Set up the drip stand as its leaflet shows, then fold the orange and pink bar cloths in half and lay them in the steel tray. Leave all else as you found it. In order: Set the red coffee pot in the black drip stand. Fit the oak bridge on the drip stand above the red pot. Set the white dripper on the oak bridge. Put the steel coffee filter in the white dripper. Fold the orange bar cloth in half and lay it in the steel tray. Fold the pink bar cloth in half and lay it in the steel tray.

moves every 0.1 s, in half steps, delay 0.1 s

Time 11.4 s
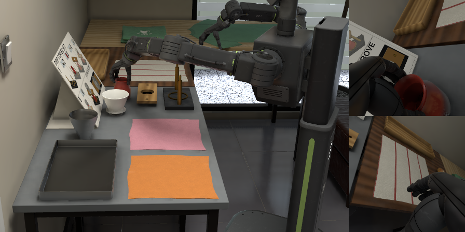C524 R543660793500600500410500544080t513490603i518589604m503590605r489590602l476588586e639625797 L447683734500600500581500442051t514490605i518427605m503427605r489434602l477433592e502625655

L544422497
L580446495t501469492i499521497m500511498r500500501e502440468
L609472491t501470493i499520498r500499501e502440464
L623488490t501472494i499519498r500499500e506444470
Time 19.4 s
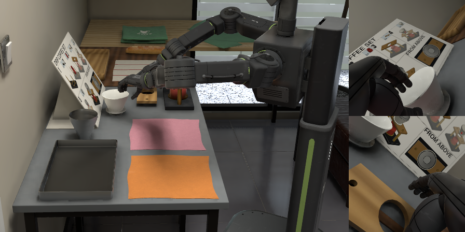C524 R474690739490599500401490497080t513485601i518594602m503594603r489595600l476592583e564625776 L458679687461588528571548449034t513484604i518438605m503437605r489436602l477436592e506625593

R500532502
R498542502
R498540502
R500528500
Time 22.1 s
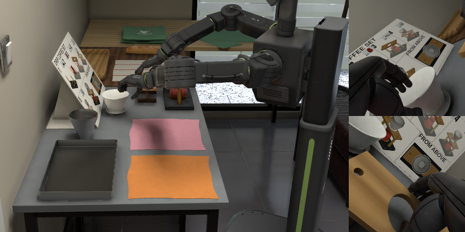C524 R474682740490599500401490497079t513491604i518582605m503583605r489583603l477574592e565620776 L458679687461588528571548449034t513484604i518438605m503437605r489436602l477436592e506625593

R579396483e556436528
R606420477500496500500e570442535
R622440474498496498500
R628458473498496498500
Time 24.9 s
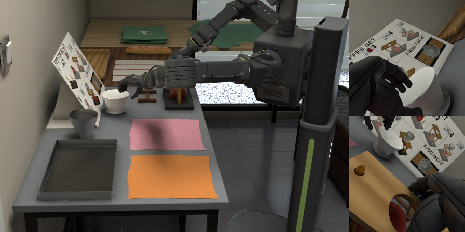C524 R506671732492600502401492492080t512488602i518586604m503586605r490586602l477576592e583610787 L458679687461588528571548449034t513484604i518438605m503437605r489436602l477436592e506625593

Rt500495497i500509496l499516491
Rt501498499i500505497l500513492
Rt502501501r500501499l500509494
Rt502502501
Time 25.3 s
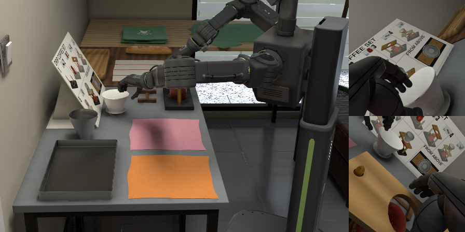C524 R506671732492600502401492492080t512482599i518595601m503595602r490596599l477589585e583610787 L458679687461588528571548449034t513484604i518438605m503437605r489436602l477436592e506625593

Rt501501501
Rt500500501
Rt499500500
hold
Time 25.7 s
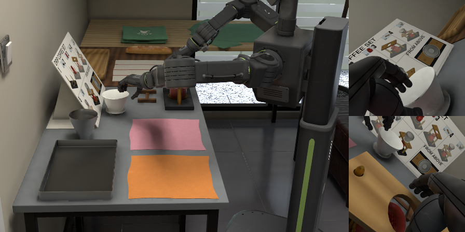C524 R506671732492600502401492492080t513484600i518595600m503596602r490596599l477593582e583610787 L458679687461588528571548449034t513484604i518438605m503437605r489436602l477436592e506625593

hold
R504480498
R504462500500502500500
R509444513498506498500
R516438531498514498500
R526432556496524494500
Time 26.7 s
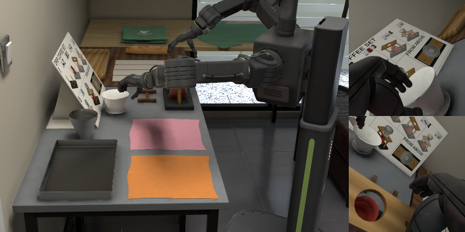C524 R511654744495600501401495510080t513484600i518595600m503596602r490596599l477593582e595604790 L458679687461588528571548449034t513484604i518438605m503437605r489436602l477436592e506625593

R524456554498524494500
R514472531500514496500
R509486515
hold
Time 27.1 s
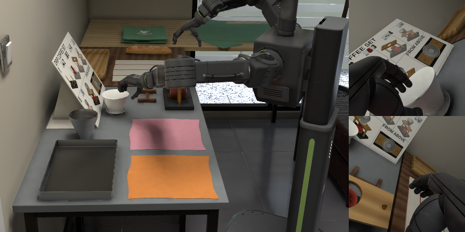C524 R515646754499600500403499525080t513484600i518595600m503596602r490596599l477593582e602601791 L458679687461588528571548449034t513484604i518438605m503437605r489436602l477436592e506625593

hold
hold
L496512504
L489526509
L483540515
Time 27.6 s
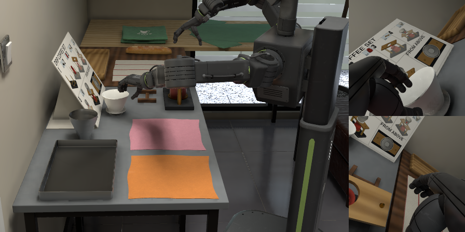C524 R516646754500600500403500526080t513484600i518595600m503596602r490596599l477593582e602601791 L458679687461588528571548449034t513484604i518438605m503437605r489436602l477436592e506625593

L481546515
L483544515
L487536511
L491522507
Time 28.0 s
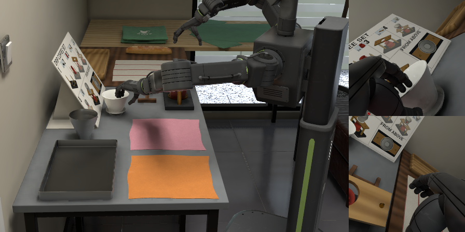C524 R516646754500600500403500526080t513484600i518595600m503596602r490596599l477593582e602601791 L455687689461588528571548449034t513484604i518438605m503437605r489436602l477436592e503629597

hold
L500502500
Lt500497500i500503500m500503500r500503500l500503500
Lt500495500i500505500m500505500r500505500l500505500
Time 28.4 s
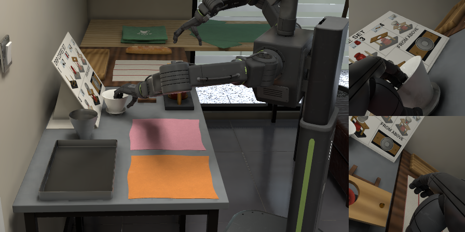C524 R516646754500600500403500526080t513484600i518595600m503596602r490596599l477593582e602601791 L453690690461588528571548449033t513484604i518438605m503437605r489437602l477436592e503631599

Li500505500m500505500r500505500l500505500
Lt500496500i500505500m500506500r500505500l500502500
Lt500496500i500505500m500506500r500505500l500499500
Lt500496500i500505500m500506500r500505500
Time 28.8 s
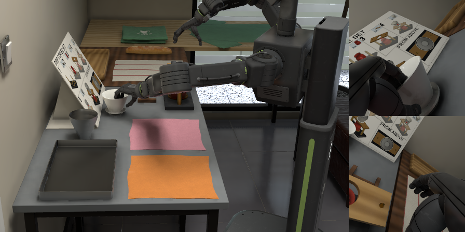C524 R516646754500600500403500526080t513484600i518595600m503596602r490596599l477593582e602601791 L453690690461588528571548449020t513478604i518445605m503445606r489444602l477439592e503631599

Lt500496500i500505500m500506500r500505500
Lt500496500i500505500m500506500r500505500
Lt500496500i500505500m500506500r500505500
Lt500496500i500506500m500506500r501500500
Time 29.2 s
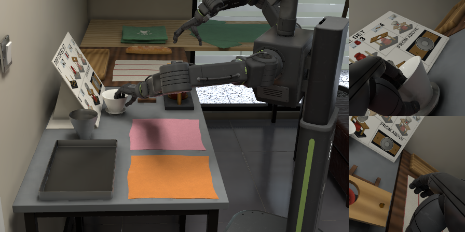C524 R516646754500600500403500526080t513484600i518595600m503596602r490596599l477593582e602601791 L453690690461588528571548449010t513473604i518450606m503452606r489448603l477439592e503631599

Lt500496500i500506500m500506500
Lt500496500i500506499m500502499
Li500504499
Lt500493497i500504498m501503498r500501499
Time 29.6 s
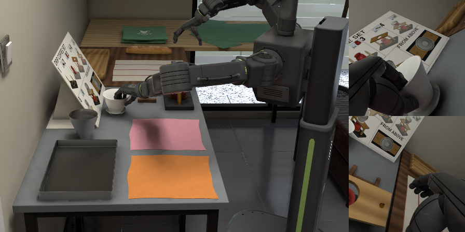C524 R516646754500600500403500526080t513484600i518595600m503596602r490596599l477593582e602601791 L453689690461588528571548449002t513470605i518455606m503456606r490448603l477439592e503631599

Lt501487495i499507497m501506498r500502499l500501500
Lt502483493i499510496m501507497r500502499
hold
Lm500507497l500501500
hold
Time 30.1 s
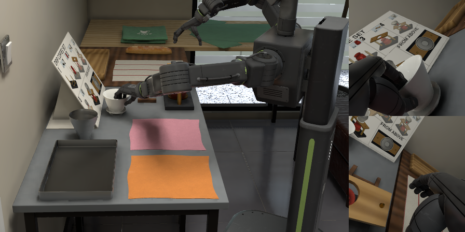C524 R516646754500600500403500526080t513484600i518595600m503596602r490596599l477593582e602601791 L453690690461588528571548449000t513468604i518456606m504456606r490450601l477440592e503631599

hold
hold
L502500498
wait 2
L502498498
hold
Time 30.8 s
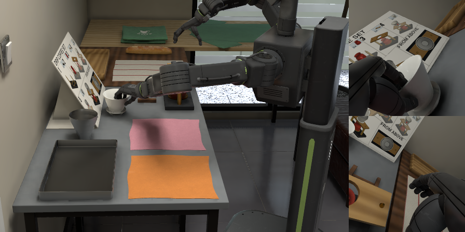C524 R516646754500600500403500526080t513484600i518595600m503596602r490596599l477593582e602601791 L453690690461588528571548449000t513468604i518456605m503457606r490450601l477440592e503631599

hold
L502488498506500506500
L504476498509500513500
L504462496515500519500e507508484
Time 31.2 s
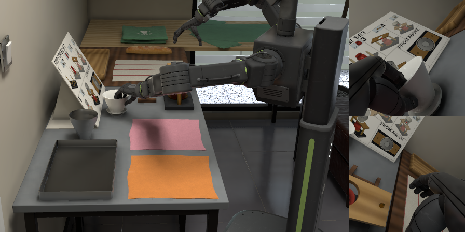C524 R516646754500600500403500526080t513484600i518595600m503596602r490596599l477593582e602601791 L453688690458586530570551450000t513468604i518456606m503457606r490450601l477440592e503632597

L508452501516502523500
L521442517515510521500
L539432541511520515500
L554426562507530509500
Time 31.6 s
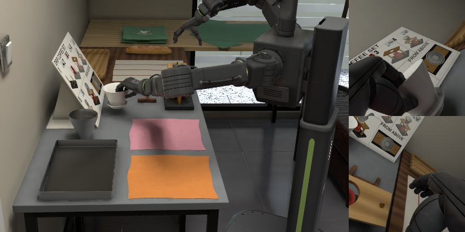C524 R516646754500600500403500526080t513484600i518595600m503596602r490596599l477593582e602601791 L456679693451578539561563452000t513468604i518456606m503457606r490450601l477440592e504632595

L565422573504536504500e493462520
L575422575502540502500
L581422572502540500500
L592426564502538500500
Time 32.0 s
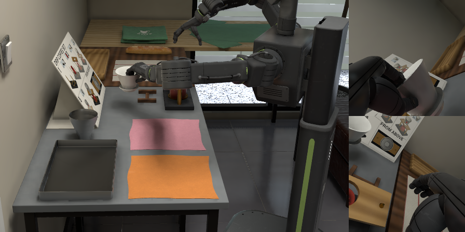C524 R516646754500600500403500526080t513484600i518595600m503596602r490596599l477593582e602600791 L466668704458577548550564442000t513468604i518456606m503457606r490450601l477440592e503627597

L598428557500536500500e499452522
L607432547500534500500e501452518
L614436540500534500500e505448518
L618438532500532500500
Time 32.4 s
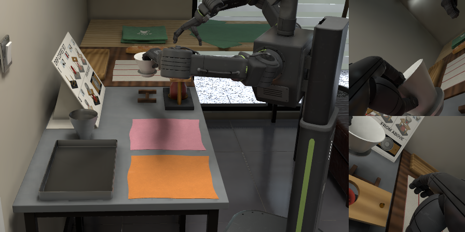C524 R516646754500600500403500526080t513484600i518595600m503596602r490596599l477593582e602601791 L483656714469577556537564433000t513468604i518456606m503457606r490450601l477440592e503620601

L618442528500532500500
L616450528502530500500
L609464525502528500500
L581496520502520500500
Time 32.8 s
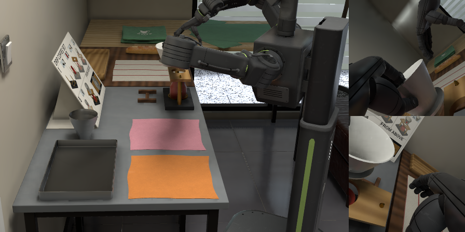C524 R516646754500600500403500526080t513484600i518595600m503596602r490596599l477593582e602601791 L503647720479577561524564427000t514468604i518456606m503457606r490450601l477440592e504612604

L547520509500512500500e489516517
L522526503e491516513
Le495510508
L504506498502502500500t500485494m501507496l500501500
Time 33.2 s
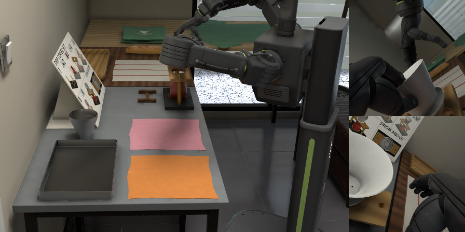C524 R516646755500600500403500526080t513484600i518595600m503596602r490596599l477593582e602601791 L511650722483577562519564426000t514468604i518456606m503457606r490450601l477440592e503612607

L502500498
hold
hold
L498508500496500502500
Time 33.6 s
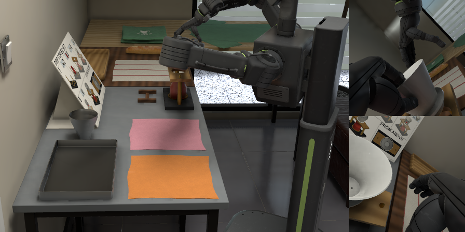C524 R516646754500600500403500526080t513484600i518595600m503596602r490596599l477593582e602601791 L511650722484576563519565426000t513469604i518456606m503457606r490450601l477441592e502613607

L498518504494500504500
L498526504492500503500
L500532504494500504500
L500532500
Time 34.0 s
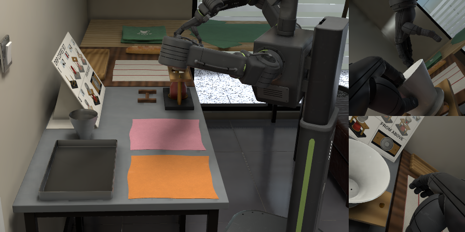C524 R516646755500600500403500526080t513484600i518595600m503596602r490596599l477593582e602601791 L510653723483578560518562424000t513469604i518456606m503457606r490450601l477441592e502613609

L502532500t500488496i499508497m501505497e493518512
L502522498t500496499i500503499m500502499e496514506
L502512498t500501500i500499500m500499500r500499500l500499500
Lt500501500i500499500m500499500r500498500l500498500
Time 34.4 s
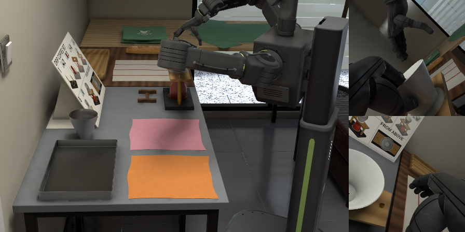C524 R516646754500600500403500526080t513484600i518595600m503596602r490596599l477593582e602601791 L510659723482579559517562423001t513470604i519455606m503456606r490450601l477440592e501616610

Lt500502500i500498500m500498500r500497500l500497500
L500498498t500502500i500498500m500498500r500497500l500497500
L500496498t500506499i500493499m500493499r500494500l500495500
Lt500511500i500488500m500487500r500490501l500490500
Lt499514500i499486499m500484499r500486501l500488500
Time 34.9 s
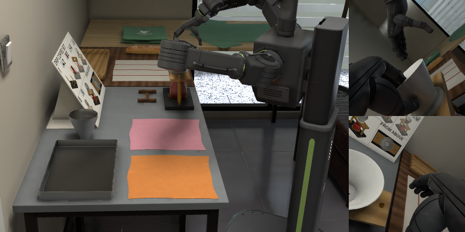C524 R516646755500600500403500526080t513484600i518595600m503596602r490596599l477593582e602601791 L510658723482579559517562423008t513473604i518452606m503453606r490446601l477436592e501616610

L502498500t499509501i499490500m500489500r500491500l500493500
Lt500503500r500497500l500499500
Lr500502500l500502500
Lr500503500l500504500
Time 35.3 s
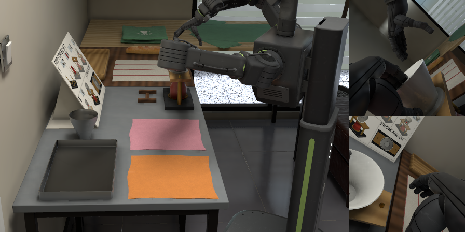C524 R516646754500600500403500526080t513484600i518595600m503596602r490596599l477593582e602601791 L510658723482579559517562423034t512485605i518438605m503438605r490434602l477426592e501616610

L502488494l499502500
L505470488l500504500
L505452480l500505500
L506440476l500505500
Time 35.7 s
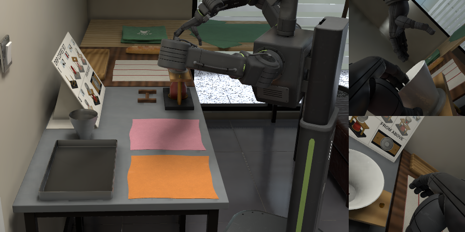C524 R516646755500600500403500526080t513484600i518595600m503596602r490596599l477593582e602601791 L510657722482579559517562423034t513484604i518438605m503437606r490436602l477430592e501615609

L491450461498496498500t500499500i500501500m501501500r500503500
L466476444496490496500t500493499i500504499m501503499l500504500e530474440
L441502422494484496500t500499500i500501500m500501500l500503500
L424518409492480493500t500493499i500504499m500503499
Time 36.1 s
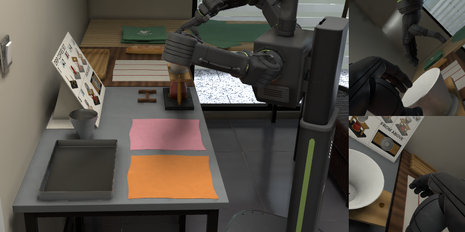C524 R516646755500600500403500526080t513484600i518595600m503596602r490596599l477593582e602601791 L507649715481580558521560423028t513481604i518440605m504439605r490439602l477436592e507609598

L418524402490478493500t500502500i500499500m500501500
L415528400490476493500m500500501e544522419
L415528400490476493500t500503501i500498501m500499501e543534421
L415528400490476493500e541548431
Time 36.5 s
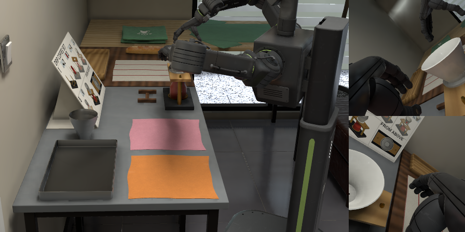C524 R516646754500600500403500526080t513484600i518595600m503596602r490596599l477593582e602601791 L495652700478583552531556424028t513481604i518440605m503440605r490439602l477437592e513611587

L415528400490476493500e540548437
L415530400490476493500e538550446
L415530400490476493500e537548450
L415530400490478493500e533546462
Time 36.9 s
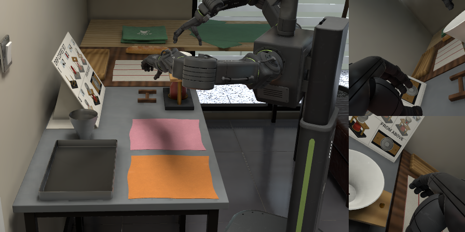C524 R516646754500600500403500526080t513484600i518595600m503596602r490596599l477593582e602601791 L480658683475586545544551426030t513482605i518439606m503439606r490439602l477437592e520619575

L415528400490478493500e528542470
L415528400490476493500e524538476
L415528400488476493500
L413528400488476493500
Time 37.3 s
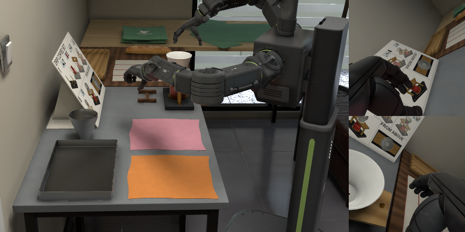C524 R516646754500600500403500526080t513484600i518595600m503596602r490596599l477593582e602601791 L465663666474589537556545430030t513482605i518439606m503439606r490439602l477437592e526627569

L413526400490476493500
L413526400490476493500
L414526402490478493500
L416526404490478493500
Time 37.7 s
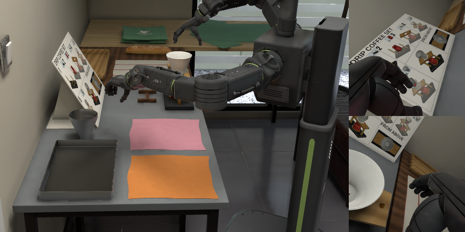C524 R516646754500600500403500526080t513484600i518595600m503596602r490596599l477593582e602601791 L450668649473592528567539437030t513482605i518439606m503439606r490439602l477437592e528629567

L427522417492480495500
L440518432492482497500
L461512455
L480506477496494500500
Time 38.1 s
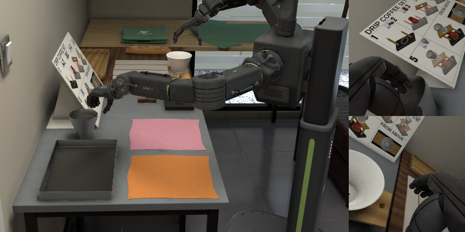C524 R516646754500600500403500526080t513484600i518595600m503596602r490596599l477593582e602601791 L437673633474594521575533443030t513482605i518439606m503439606r490439602l477437592e526629568

hold
L500498498
hold
hold
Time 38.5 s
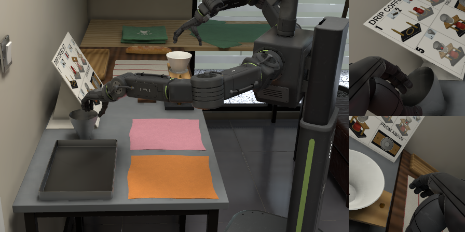C524 R516646754500600500403500526080t513484600i518595600m503596602r490596599l477593582e602601791 L434674630474595519577532445030t513482605i518439606m503439606r490439602l477437592e525629569

L498516504
L491532507
L489544511
L489544509
L493530508
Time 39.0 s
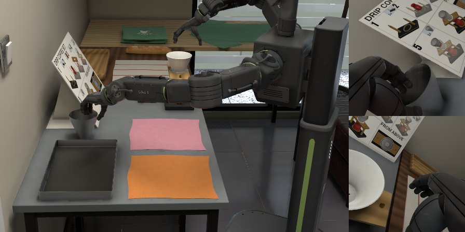C524 R516646754500600500403500526080t513484600i518595600m503596602r490596599l477593582e602601791 L433678631474595519577532445030t513482605i518439606m503439606r490439602l477437592e523629570

hold
L502502502
Lt500497500i500504500m500504500r499502500l500502500
Lt500495500i500506500m500506500r499504500l500504500
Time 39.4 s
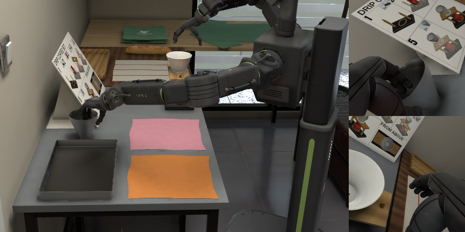C524 R516646754500600500403500526080t513484600i518595600m503596602r490596599l477593582e602601791 L431682632474595519577532445030t513482605i518439606m503439606r490439602l477437592e522630572

Lt500495500i500506500m500506500r500505500l500504500
Lt500495500i500506500m500506500r500505500l500505500
Lt500496500i500506500m500506500r500505500l500505500
Lt500496500i500506500m500506499r500505500l500506500
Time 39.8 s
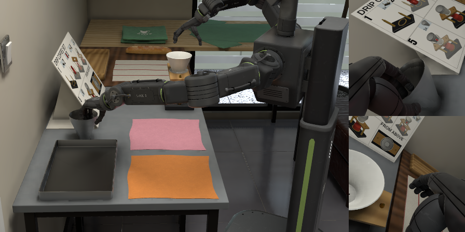C524 R516646754500600500403500526080t513484600i518595600m503596602r490596599l477593582e602601791 L431682632474595519577532445017t513476605i518446606m503446606r489444602l477442592e522630572

Lt500496500i500506500m500506499r500505500l500506500
Lt500496500i500507500m500506500r500505500l500506500
Lt500495500i500507499m500505500r500505500l500506500
Lt499495500i500505499m500504500r500505500l500506500
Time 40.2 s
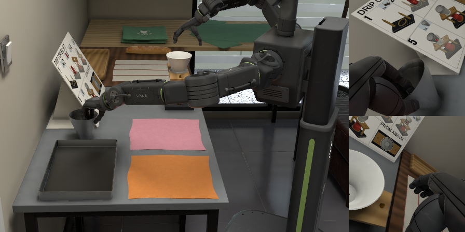C524 R516646754500600500403500526080t513484600i518595600m503596602r490596599l477593582e602601791 L431682632474595519577532445004t513471605i518454606m503455606r489451602l477450592e522630572

Lt500496499m500501499r500507500l500508500
Lt501489496i499507498m500502499r500508500l500507500
Lt501483493i499511496m500503498r501502499
Lt501481492i499513495m500503498r501503499l500501500
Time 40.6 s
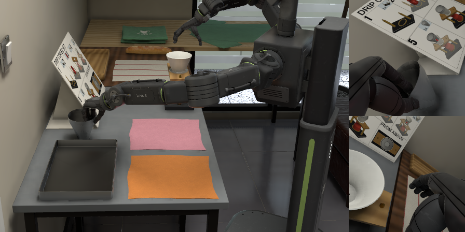C524 R516646754500600500403500526080t513484600i518595600m503596602r490596599l477593582e602601791 L432682632474595519577532445001t514470605i517455606m503457605r489457603l477459592e522630572

Lt501481492i499514494m500504498l500501499
Lr500501499
Lt499481493i498513495r500502499
Li498512495m501503499
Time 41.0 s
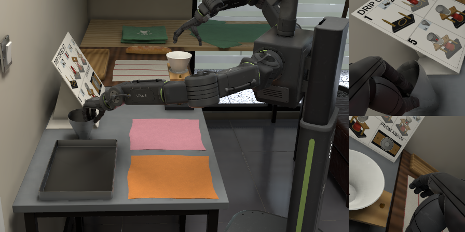C524 R516646754500600500403500526080t513484600i518595600m503596602r490596599l477593582e602601791 L431682632474595519577532445000t515470605i519457606m503459604r489457603l477460592e522630572

hold
hold
Lt500480492i499509496
hold
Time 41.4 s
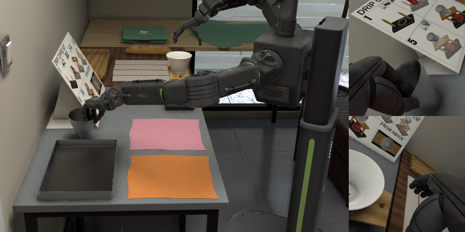C524 R516646754500600500403500526080t513484600i518595600m503596602r490596599l477593582e602601791 L431682632474595519577532445000t514470605i518457606m504459605r489456603l477460591e521630572

hold
L504496502i498512495r501504498
hold
hold
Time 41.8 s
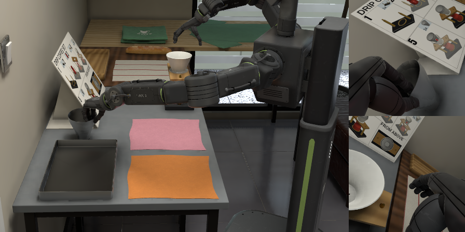C524 R516646754500600500403500526080t513484600i518595600m503596602r490596599l477593582e602601791 L431682632474595519577532445000t514469605i519457606m504458605r489456603l477460591e521630572

hold
L502474500
L502446500
L502412500
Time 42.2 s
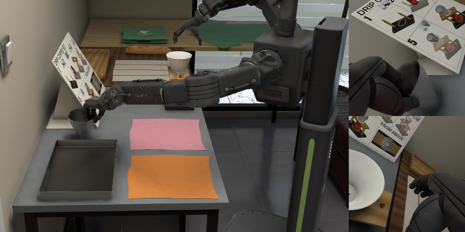C524 R516646754500600500403500526080t513484600i518595600m503596602r490596599l477593582e602601791 L432681632474595519577532445000t514469605i519457606m504458605r489457603l477460591e522630572

L506388502
L513376511
L524376526
L545394549
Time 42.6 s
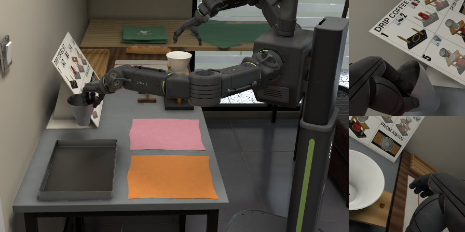C524 R516646754500600500403500526080t513484600i518595600m503596602r490596599l477593582e602601791 L432665632474595519577532445000t514469605i519456606m504458605r489457603l477460591e523627570

L565418573
L582440588e500476504
L590452594
L592458598t498481492
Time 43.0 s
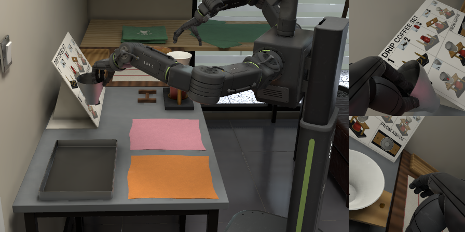C524 R516646754500600500403500526080t513484600i518595600m503596602r490596599l477593582e602601791 L441650643474595519577532445000t514469605i519456606m504458605r489457603l477460591e524624570

L592462598
L592464598
L592464598
L592464598
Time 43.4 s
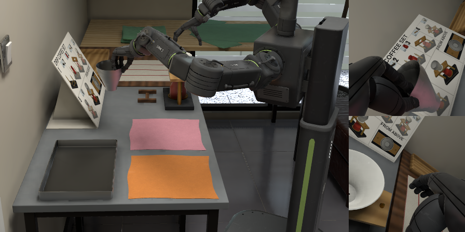C524 R516646754500600500403500526080t513484600i518595600m503596602r490596599l477593582e602601791 L456643659474595519577532445000t514469605i519456606m504458605r489457603l477460591e522620573

L592462598e468446554
L592462598e470436564
L592462598e471430572
L592464598e472430582
